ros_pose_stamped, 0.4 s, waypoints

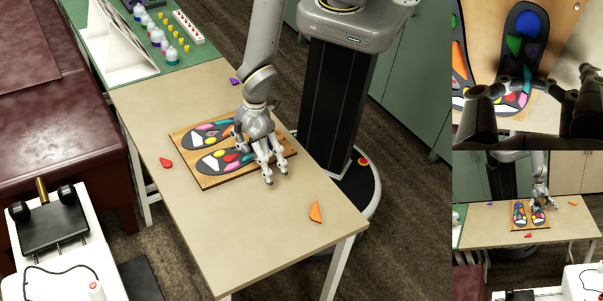R 496 -46 25, 7 1 -100, 30 95 3, 8, tips 0 -17 158, 30 105 171, 0 14 160, -30 106 170. Base. Camera 1303 375 986, -59 -37 -72, -52 85 -1
pose: {position: {x: 0.4957, y: -0.0465, z: 0.0246}, orientation: {x: 0.150, y: 0.988, z: 0.011, w: 0.034}}
gripper: {position: 0.0081}
thumb: {thumb_x: 0.0000, thumb_y: -0.0172, thumb_z: 0.1579}
index: {index_x: 0.0303, index_y: 0.1053, index_z: 0.1712}
middle: {middle_x: 0.0000, middle_y: 0.0142, middle_z: 0.1602}
ring: {ring_x: -0.0303, ring_y: 0.1059, ring_z: 0.1704}
base: {forward: 0.0000, left: 0.0000, turn_left: 0.000}

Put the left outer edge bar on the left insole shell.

pose: {position: {x: 0.4956, y: -0.0468, z: 0.0212}, orientation: {x: 0.150, y: 0.989, z: 0.014, w: 0.001}}
gripper: {position: 0.0043}
thumb: {thumb_x: 0.0000, thumb_y: -0.0162, thumb_z: 0.1579}
index: {index_x: 0.0303, index_y: 0.1052, index_z: 0.1713}
middle: {middle_x: 0.0000, middle_y: 0.0132, middle_z: 0.1602}
ring: {ring_x: -0.0303, ring_y: 0.1056, ring_z: 0.1706}
base: {forward: 0.0001, left: 0.0000, turn_left: 0.000}
